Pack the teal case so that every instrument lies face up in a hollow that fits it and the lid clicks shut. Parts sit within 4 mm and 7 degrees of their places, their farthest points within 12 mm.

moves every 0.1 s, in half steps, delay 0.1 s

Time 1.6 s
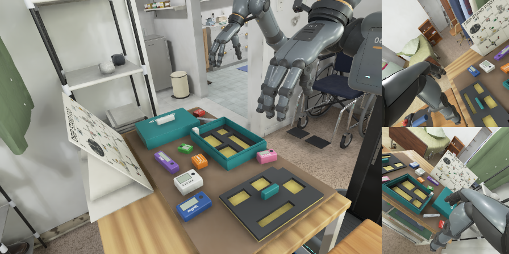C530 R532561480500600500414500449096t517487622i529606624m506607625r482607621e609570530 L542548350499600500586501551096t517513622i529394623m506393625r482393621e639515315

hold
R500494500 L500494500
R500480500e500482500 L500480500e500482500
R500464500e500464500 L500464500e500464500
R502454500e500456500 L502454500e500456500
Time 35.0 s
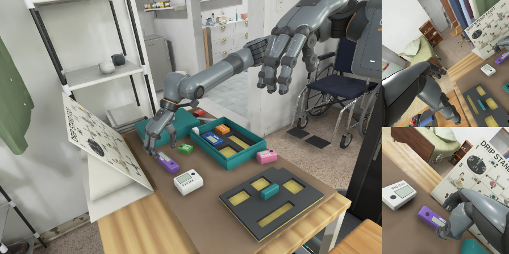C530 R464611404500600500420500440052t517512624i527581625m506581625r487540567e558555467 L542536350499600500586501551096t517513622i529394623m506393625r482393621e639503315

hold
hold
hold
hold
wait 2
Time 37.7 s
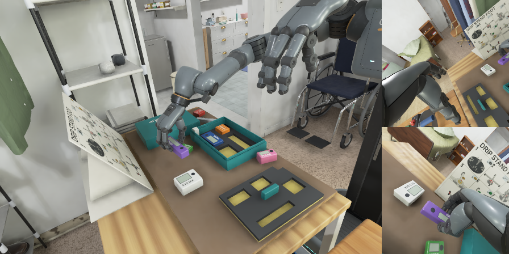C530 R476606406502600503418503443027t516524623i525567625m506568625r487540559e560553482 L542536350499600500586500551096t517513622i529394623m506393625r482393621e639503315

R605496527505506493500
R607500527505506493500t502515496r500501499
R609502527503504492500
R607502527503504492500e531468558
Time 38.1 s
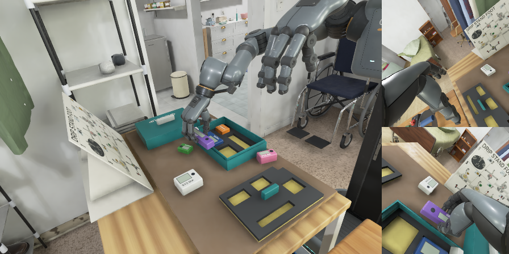C530 R498604412506600505416508447027t516524623i525567625m506568625r487541557e567550498 L542536350499600500586500551096t517513622i529394623m506393625r482393621e639503315

R603506526504506490500
R598510523503506492500
R586520522503504492500
R570528519503504494500
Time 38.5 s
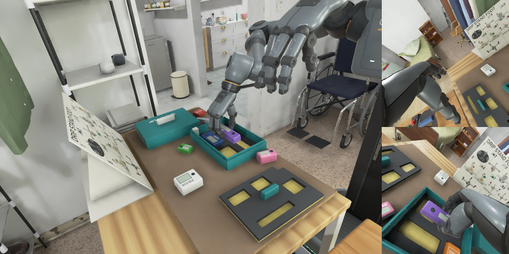C530 R523606418511599507414513451027t517524623i525567625m506568625r487542557e575543511 L542536350499600500586500551096t517513622i529394623m506393625r482393621e639503315

R545534513503502496500
R521532505
R506520501500500498500 L500500500
hold
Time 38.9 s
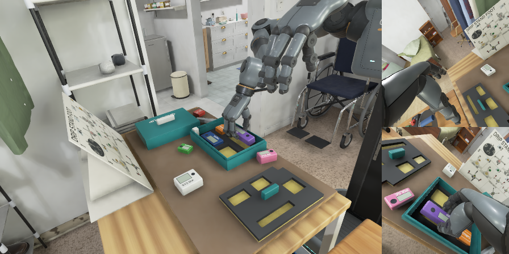C530 R531612421513599509414516452027t517524623i525567625m506568625r487542557e577544513 L543536350499600500586501551096t517513622i529394623m506393625r482393621e639503315

hold
hold
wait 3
R498500500
R494504499498500502500
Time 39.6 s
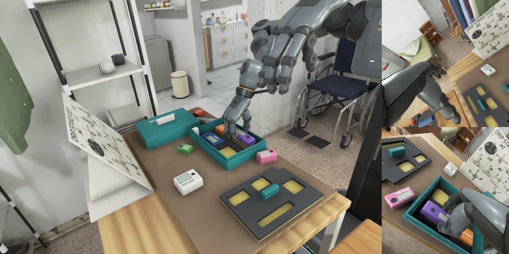C530 R531613421514599509414516452027t517524623i525567625m506568625r487542557e577545513 L542536350499600500586501551096t517513622i529394623m506393625r482393621e639503315

R494508499497500504500
R498512500
R500514500
R500514500
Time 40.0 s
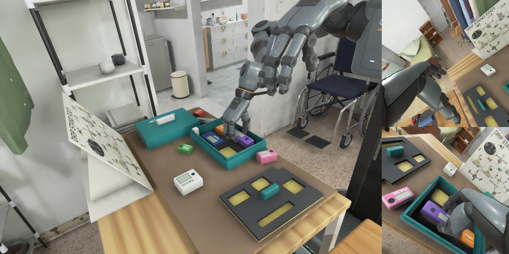C530 R530614421512599507413514452027t517524623i525567625m506568625r487542557e577546513 L542536350499600500586501551096t517513622i529394623m506393625r482393621e639503315

R500510500
hold
hold
R500498500
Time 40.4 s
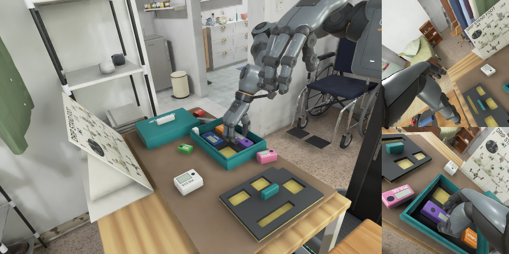C530 R530617421512599507413514452027t517524623i525567625m506568625r487542557e577547513 L542536350499600500586501551096t517513622i529394623m506393625r482393621e639503315

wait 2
R502500500t501507499i500496499m500496499
Rt500499500i500499500m500499500
R502500502i500501500m500501500
R502498502t500499500i500502500m500502500
R502490500t500499500i500503500m500503500
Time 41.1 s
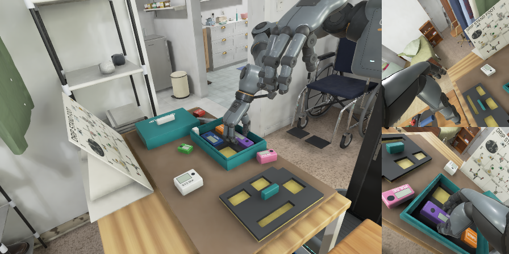C530 R530617421512599507413514452030t517522624i525568625m506569625r487542557e578547513 L542536350499600500586501551096t517513622i529394623m506393625r482393621e639503315

R502484500t500498500i500503500m500503500
R500480500i500504500m500504500r500499502
R500482500r500499505
R500488500r500499505
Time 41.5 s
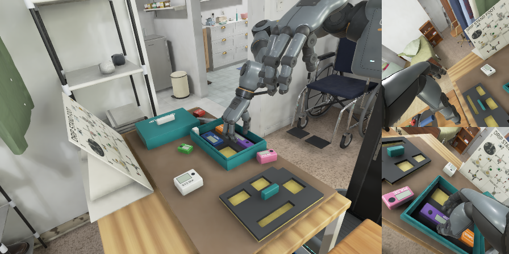C530 R531613421512599507413514452036t517520624i526573625m506573625r487541559e578545514 L543536350499600500586501551096t517513622i529394623m506393625r482393621e639503315

Rr500499506
Rr500499505
Rr500500504
R500496500t500498500i500502500m500502500
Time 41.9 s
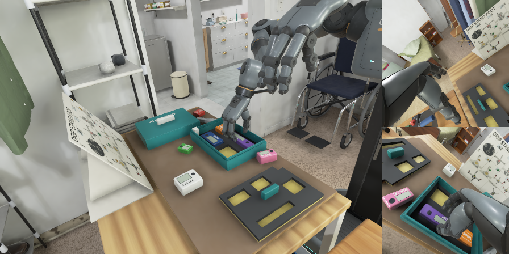C530 R531612421512599507413514452037t517520624i526573625m506574625r487540565e578545514 L543536350499600500586501551096t517513622i529394623m506393625r482393621e639503315

R502482500t500492500i501508500m500508500
R497466495t500487500i501513500m500513500r500500501
R477464476498500502500t500483500i502516500m500516500
R454472456497498504500t500482500i502517500m500517500
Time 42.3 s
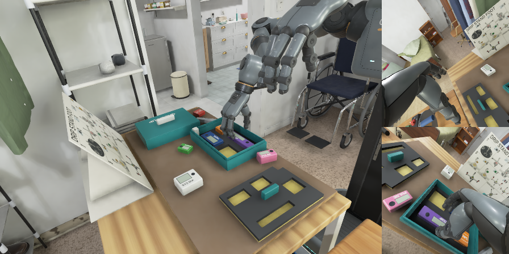C530 R530608420512599507413514452056t516511624i527583625m506583625r487540567e577543514 L543536350499600500586501551096t517513622i529394623m506393625r482393621e639503315

R435486439497498506500t500485500i501512500m500515499
R424496427497500508500t500490500i501509500e455542428
R421498423497500508500
R419498423497500508500m500502500
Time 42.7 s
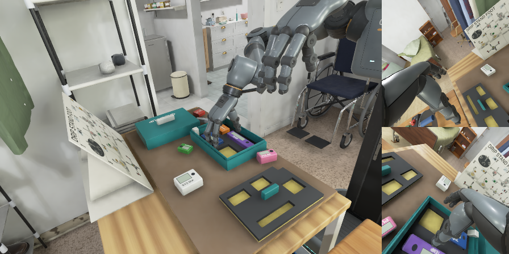C530 R513605404508600505413509451091t516493624i528600625m506600624r487540567e567552498 L542536350499600500586501551096t517513622i529394623m506393625r482393621e639503315

R421500425497500508500
R421500425497498508500
R419498424496498510500
R421500425496500510500
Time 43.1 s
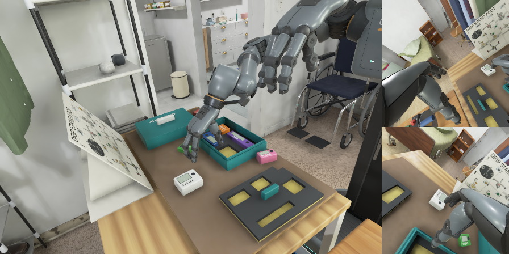C530 R498605389504600503414505450092t516493623i528601625m506601624r487540567e562556483 L543536350499600500586501551096t517513622i529394623m506393625r482393621e639503315

R429506434497500508500
R442512446497500508500
R465522468497500506500
R487530490e502506484
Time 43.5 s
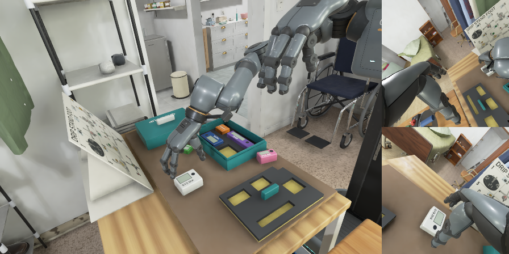C530 R484607375500600502414501450092t516493623i528601625m506601624r487540567e559558460 L542536350499600500586501551096t517513622i529394623m506393625r482393621e639503315

R498522502
hold
hold
hold
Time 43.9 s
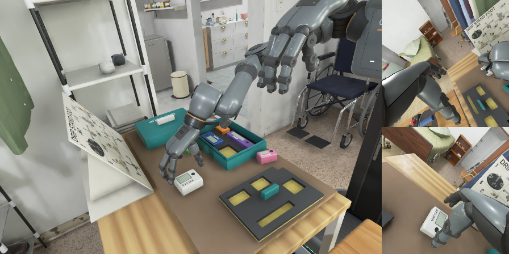C530 R483610376499600501414500450092t516493623i528601625m506601624r487540567e559558460 L542536350499600500586501551096t517513622i529394623m506393625r482393621e639503315

hold
hold
hold
R502510500t500505500i500496499m500495500
R504520501
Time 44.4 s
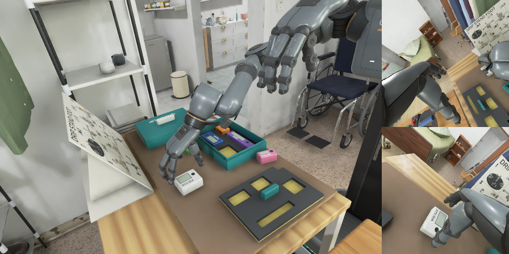C530 R483610376499600501414500450092t516493624i528600625m506601624r487540567e559558460 L542536350499600500586501551096t517513622i529394623m506393625r482393621e639503315

R506528501500500498500t500505500i500497499m500495500
R504532501t500504500i500495500m500495500
R502528500t500504500i499494500m500495500
R500520500t500504500i499494500m500495500
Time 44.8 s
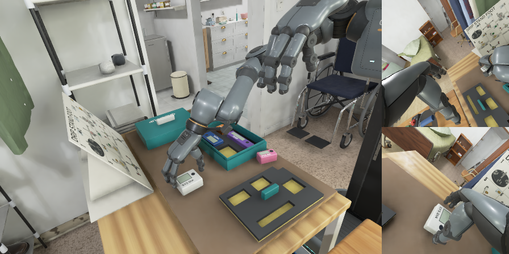C530 R484616376500600501413501450080t517499624i528595624m506596624r487540567e560560460 L543536350499600500586501551096t517513622i529394623m506393625r482393621e639503315

R500510500t500504500i499495500m500495500
Rt500504500i499494500m500495500
Rt500504500i499494500m500495500
Rt501500500i500499500m500499500
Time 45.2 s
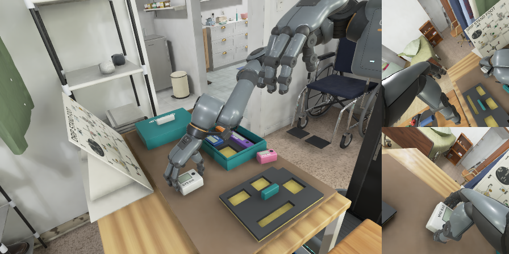C530 R484619376500600501414500450070t517503624i527589624m506590624r487540567e560562459 L542536350499600500586501551096t517513622i529394623m506393625r482393621e639503315

Rt500507500i500497500m500498500r500500499
Rt501514501i500495501m500496500r500500497
R500496500t501518500i499492500m500493499
R500482500r500500497
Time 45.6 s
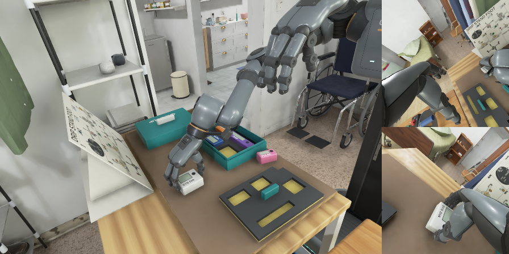C530 R484619376500600501414500450068t517504624i527588625m506589625r487540565e560562459 L543536350499600500586501551096t517513622i529394623m506393625r482393621e639503315

R500464500i499490500m500491499r500500497
R500444500r500500497
R504434501500498500500r500500497
R513442508500488502500m500492499r500500497
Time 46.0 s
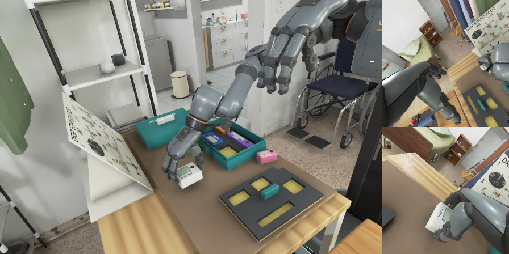C530 R484610376500600501414500450067t517504624i527587625m506588624r487540561e559559461 L542536350499600500586501551096t517513622i529394623m506393625r482393621e639503315

R522456518498476502500e495478548
R532478531498460502500t501517500r500501497
R542492541497446504500
R547500546495440503500
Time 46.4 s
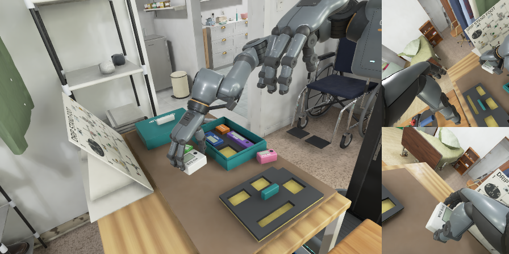C530 R491602381497600499431497427067t517504624i527587625m506588624r487541558e559555475 L542536350499600500586500551096t517513622i529394623m506393625r482393621e639503315

R547500546496440501500r500501499
R546500544496440501500
R546500544496438501500
R546500544494440499500
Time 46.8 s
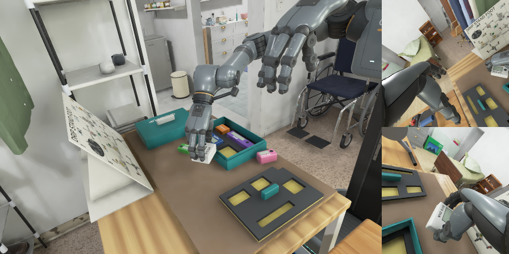C530 R499602390496600495465494407067t517504624i527587625m506588624r487542557e561552486 L542536350499600500586501551096t517513622i529394623m506393625r482393621e639503315

R545498546494440499500
R545498546494440499500
R546500544494440497500
R544500543495440495500
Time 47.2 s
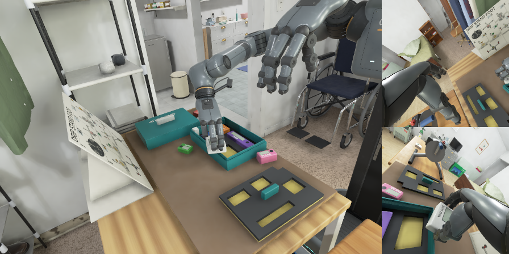C530 R511602401500599489514489402067t517504624i527587625m506588624r487542557e565552493 L543536350499600500586501551096t517513622i529394623m506393625r482393621e639503315

R542502541497442495500
R533518534496454497500
R523534522496468497500
R510540512498484498500
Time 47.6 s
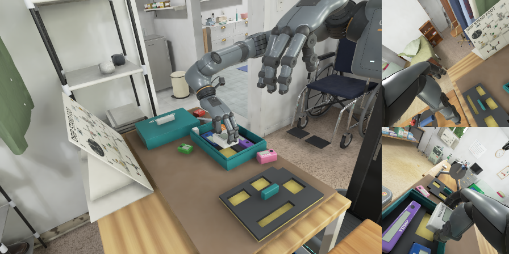C530 R518606408506599487546486413067t517504624i527587625m506588624r486542557e565554493 L543536350499600500586501551096t517513622i529394623m506393625r482393621e639503315

R504536503
R502520500
R500506500
R500500500502500500500
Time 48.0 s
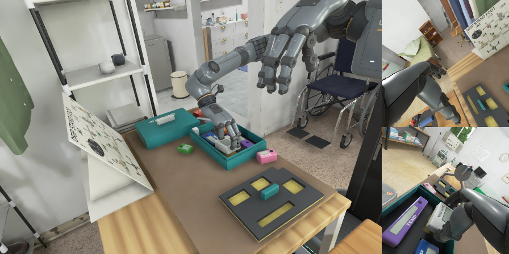C530 R518611408507599487548485414067t517504624i527587625m506588624r487542557e565556492 L542536350499600500586501551096t517513622i529394623m506393625r482393621e639503315

hold
R500498500
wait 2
R500504500498500498500
R500508500498502498500e498498498
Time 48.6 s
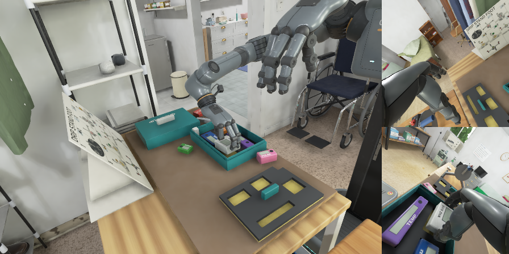C530 R518611408507599488548486414067t517504624i527587625m506588624r487542557e565556492 L542536350499600500586501551096t517513622i529394623m506393625r482393621e639503315

R500512500
R500512500
R502510500
hold
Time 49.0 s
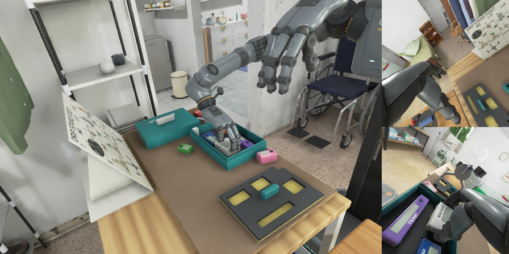C530 R518614408508599487547485413067t517504624i527587625m506588624r487542557e565557491 L542536350499600500586501551096t517513622i529394623m506393625r482393621e639503315

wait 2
R500500500t500509500i500496500m500496500
R498500502t500499500i500499500m500499500
Ri500501500m500501500
R500496502t500499500i500502500m500502500
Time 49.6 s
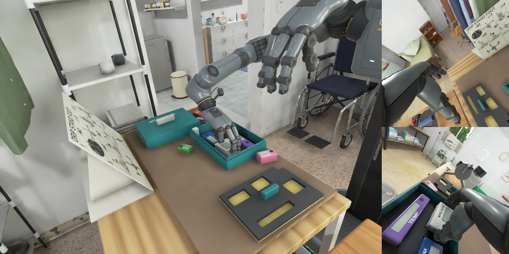C530 R518614408508599487547485413069t516503624i527588625m506588625r487542557e565557491 L542536350499600500586501551096t517513622i529394623m506393625r482393621e639503315

R500486502t500498500i500502500m500502500
R502476500t500498500i500503500m500503500
R502480500i500504500m500504500r500499502
Rr500499505
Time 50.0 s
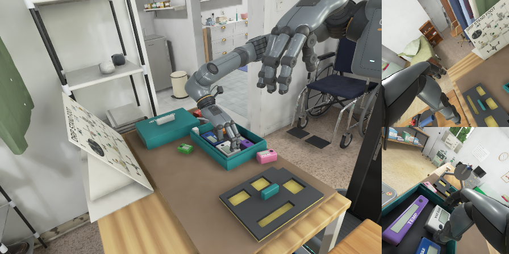C530 R518611408508599487547485413073t516501624i528590625m506591625r487542557e565556492 L542536350499600500586501551096t517513622i529394623m506393625r482393621e639503315

Rr500498506
Rr500499506
R500498498t501502500i500497500m500497500r500499506
R503488492t501508500i499492500m500491500r500500504
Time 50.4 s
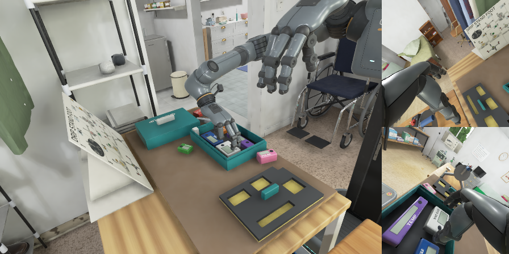C530 R518610408508599487547485413077t516500624i528593625m506594625r487540563e565556492 L542536350499600500586501551096t517513622i529394623m506393625r482393621e639503315

R509478481502500500500t500512500i499488500m500488500
R519476454504500503500t500511500i499488500m500488500
R529482430506500503500t500511500i499488500m500488500
R536488413506500503500t500510500i499494500m500490500
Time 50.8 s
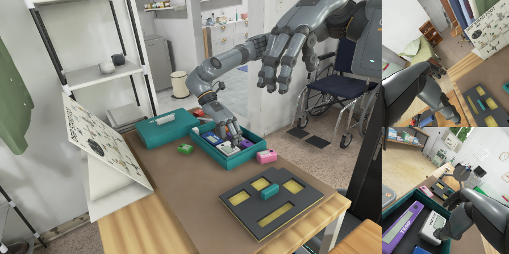C530 R520607404507599488547486413056t517510624i527582625m506582625r487540567e564555490 L542536350499600500586501551096t517513622i529394623m506393625r482393621e639503315

R537492405505500505500t500509500i500495500m500495500e483502453
R538496403507500505500t500499500m500499500e482498445
R540498403507500505500t500504499i499494499m500496499r500500499e484502437
R539502405505500505500t500502500i500498500m500499500r500500501e488504435
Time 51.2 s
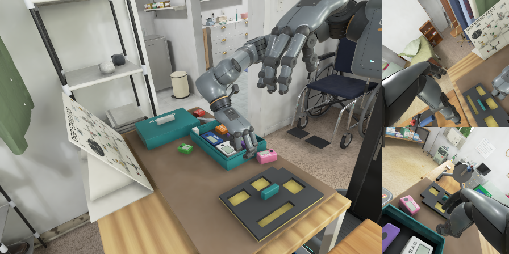C530 R528605384504600494548492413038t517519624i526574625m506574625r487540567e561555480 L542536350499600500586501551096t517513622i529394623m506393625r482393621e639503315

R537504409505500505500t500506499i500498499m500497499r500500499
R533506416505500505500t500501500i500501500m500501500r500500501
R529510430503502505500
R520514450502502502500m500501501
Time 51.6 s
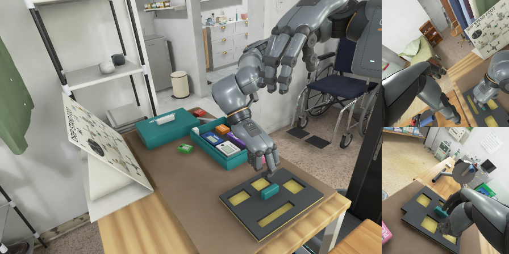C530 R536606364501600499548499412032t517523623i526571624m506571624r487540566e558556464 L543536350499600500586501551096t517513622i529394623m506393625r482393621e639503315

R511514471502500502500
R506510489
hold
R500500500
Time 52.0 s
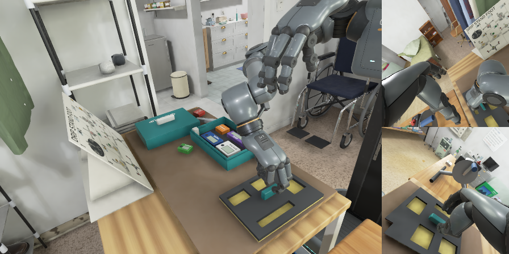C530 R539609356499600501548501412034t517522623i526572624m506572625r487540567e559557458 L542536350499600500586501551096t517513622i529394623m506393625r482393621e639503315

hold
hold
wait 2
R500510502t500504500i500496500m500495499
R502520500
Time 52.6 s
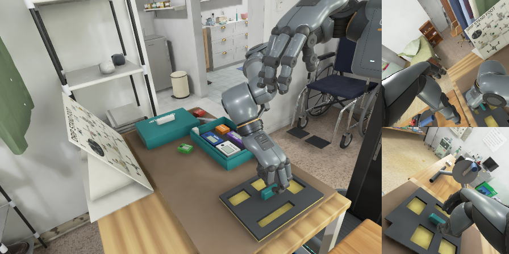C530 R539609356499600500548501412034t517522623i526572624m506572625r487540567e559557458 L542536350499600500586501551096t517513622i529394623m506393625r482393621e639503315

R502530500t500504500m500495500
R500532500t500504500i500496500m500496500
R500526500i500496500m500496500
R500520500t500503500m500495500
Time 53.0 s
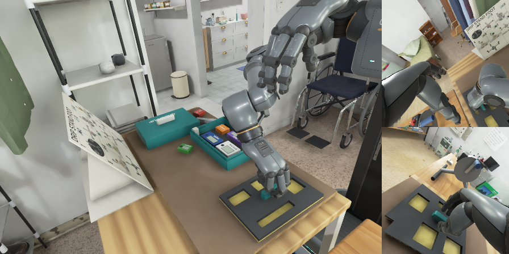C530 R539615356499600500548501412023t517527623i525567624m506566624r487540567e560560457 L542536350499600500586501551096t517513622i529394623m506393625r482393621e639503315

Rt500503500i500496500m500496500
R502504500t500503500i500496500m500496500
Rt500504500i500496500m500495500
Rt500504500i500496500m500495500
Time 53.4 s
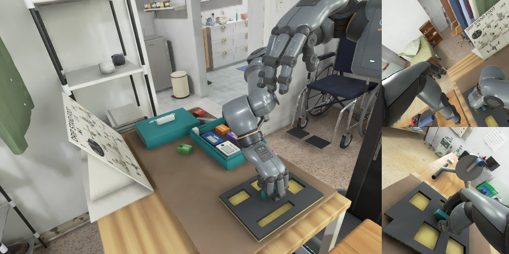C530 R539617356499600500548501412016t517530623i525563624m506562624r487540567e560561457 L543536350499600500586501551096t517513622i529394623m506393625r482393621e639503315

Rt500504500i500496500m500501500
Rt500499500i500496500
Rt500501500i500501500m500499500
Rt501513496i500495498m500492497r500500498
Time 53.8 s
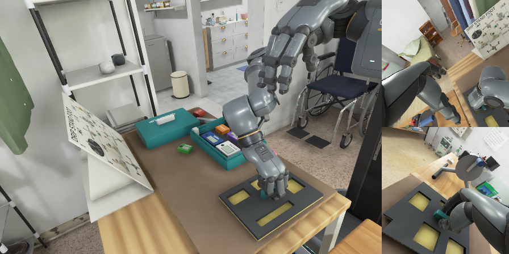C530 R539617356499600500548501412013t517531624i525559625m506561625r487540567e560561457 L543536350499600500586501551096t517513622i529394623m506393625r482393621e639503315

R500496500t503525491i499490496m500487495r500500497
R500482500t504532486i499485494m500484492
R500462500498500500500i499485494r500500497
R499444506498496500500i499484494r500500497
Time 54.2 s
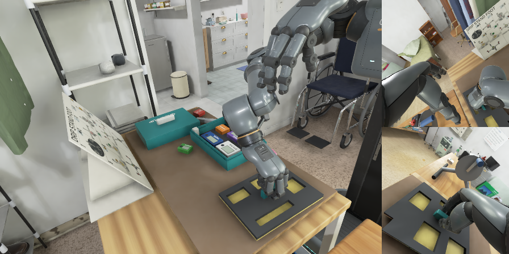C530 R539616356499600501548501412008t517534623i525559624m506558624r487540565e560561457 L542536350499600500586501551096t517513622i529394623m506393625r482393621e639503315

R498432516500490500500r500500497e488466512
R493436529502480500500r500500497
R488452541500472500500
R484470548500468498500i499484493r500500497
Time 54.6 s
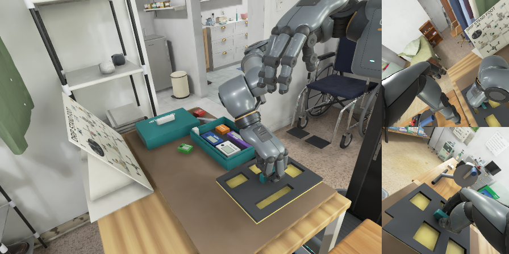C530 R538603360499600500555501416008t517534623i525559625m506558624r487540561e558555459 L543536350499600500586501551096t517513622i529394623m506393625r482393621e639503315

R484484552500466498500
R483494554502464500500
R483498556502462500500r500501498
R483498554502462500500
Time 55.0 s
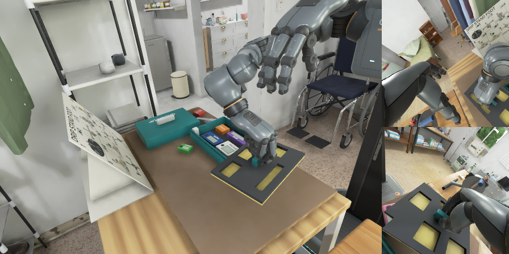C530 R534599372500600500576500436008t517534623i525559624m506558624r487540558e557552462 L542536350499600500586501551096t517513622i529394623m506393625r482393621e639503315

R483500554502462500500
R483500556502462500500r500502499
R483498556500462500500
R483498556500462500500
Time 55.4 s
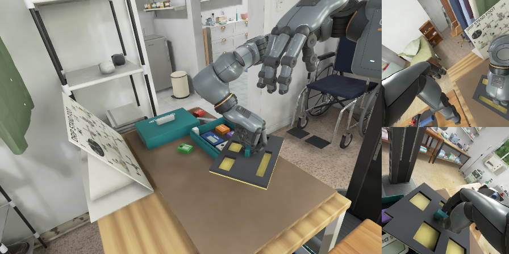C530 R531599383499600500590501457008t517534623i525559624m506558624r487542557e557551463 L542536350499600500586501551096t517513622i529394623m506393625r482393621e639503315

R485500556502462500500
R485500554502462500500e497486506
R483498554502462500500e495476507
R483498554502462500500e494466511
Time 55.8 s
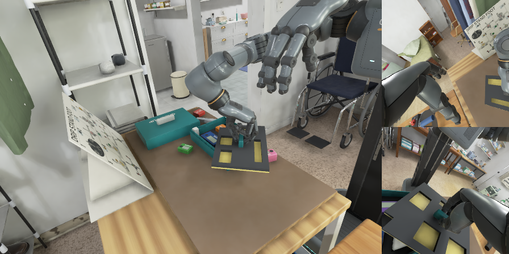C530 R527599397499600500599501488008t517534623i525559624m506558624r486543556e556548465 L542536350499600500586501551096t517513622i529394623m506393625r482393621e639503315

R485500554502464500500e494462513
R485498556502464500500e494458513
R485498556500462500500e494460511
R485498554500464500500e498466516
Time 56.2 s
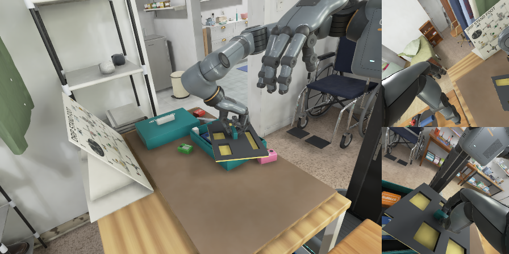C530 R523599409499600500599501516008t517534623i525559624m506558624r486543556e555539468 L542536350499600500586501551096t517513622i529394623m506393625r482393621e639503315

R486500552502466500500e499472516
R487502546502468500500e500476512
R488502541500470500500e500474510
R491506531500478500500e500480510
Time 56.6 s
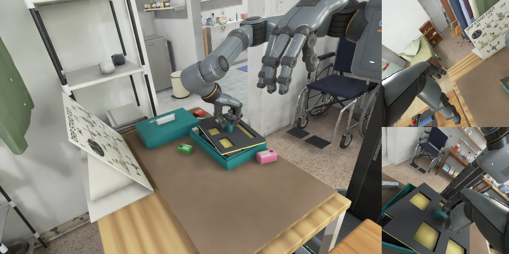C530 R520599418499600500592501538008t517534623i525559624m506558624r486543556e555535471 L542536350499600500586501551096t517513622i529394623m506393625r482393621e639503315

R495510521500486500500e501494506
R498506510e499496504
hold
hold
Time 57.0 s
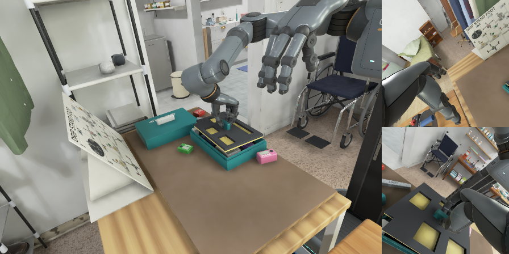C530 R519601424499600500587501549008t517534623i525559624m506558624r486543556e555532472 L542536350499600500586501551096t517513622i529394623m506393625r482393621e639503315

R500498500502500500500
hold
hold
Rt503529487m500484492
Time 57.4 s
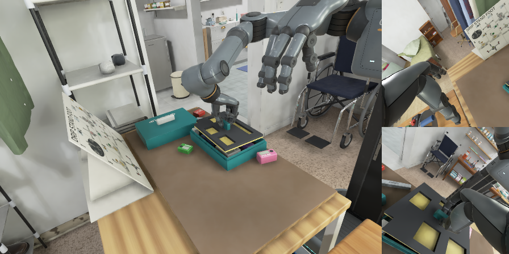C530 R519601424499600500587501549008t517534623i525559624m506558624r486543556e555532472 L542536350499600500586501551096t517513622i529394623m506393625r482393621e639503315

hold
hold
R502500498500498498500
R502502498
